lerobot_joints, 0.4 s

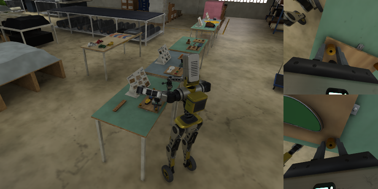R joints 78 13 -100 42 -88 73 142, 587 -148 39, 0 1 -100, 92 -39 0, 35. L joints 94 45 -127 121 -107 61 -143, 332 186 37, -1 1 -100, 67 74 0, 35. Torso joints 490. Base. Camera -1060 1082 1313, 75 -38 -54, -44 -90 1
{"right_j1.pos": 78.4, "right_j2.pos": 12.8, "right_j3.pos": -100.3, "right_j4.pos": 41.9, "right_j5.pos": -87.8, "right_j6.pos": 73.0, "right_j7.pos": 142.3, "right_grip.pos": 32, "left_j1.pos": 93.6, "left_j2.pos": 45.2, "left_j3.pos": -126.8, "left_j4.pos": 121.3, "left_j5.pos": -106.6, "left_j6.pos": 60.6, "left_j7.pos": -142.5, "left_grip.pos": 32, "t1.pos": 489.8, "forward.pos": 0.0, "left.pos": 0.0, "turn_left.pos": 0.0}

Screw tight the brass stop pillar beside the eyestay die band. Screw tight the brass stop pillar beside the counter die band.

{"right_j1.pos": 78.4, "right_j2.pos": 12.7, "right_j3.pos": -99.6, "right_j4.pos": 41.7, "right_j5.pos": -88.3, "right_j6.pos": 73.7, "right_j7.pos": 87.7, "right_grip.pos": 32, "left_j1.pos": 88.9, "left_j2.pos": 47.8, "left_j3.pos": -120.6, "left_j4.pos": 121.4, "left_j5.pos": -107.7, "left_j6.pos": 64.5, "left_j7.pos": -89.8, "left_grip.pos": 32, "t1.pos": 487.2, "forward.pos": -0.1, "left.pos": -0.1, "turn_left.pos": 0.0}
